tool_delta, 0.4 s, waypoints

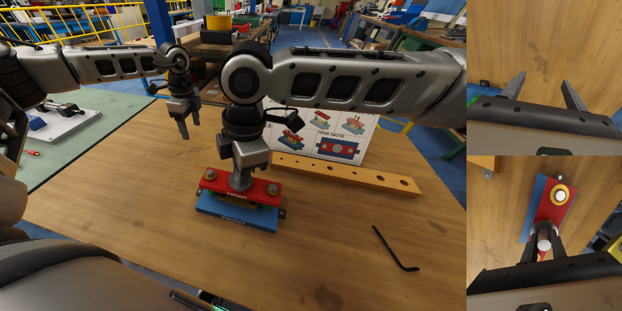R 17 277 209, 0 100 0, 30 0 -95, 24. L -142 316 433, 0 100 0, 28 0 96, 72. Base. Head 19 46. Camera 409, 0 72 70, 100 0 0

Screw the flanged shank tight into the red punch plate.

R500500500500500612476 L500500500 B500500500 E500500
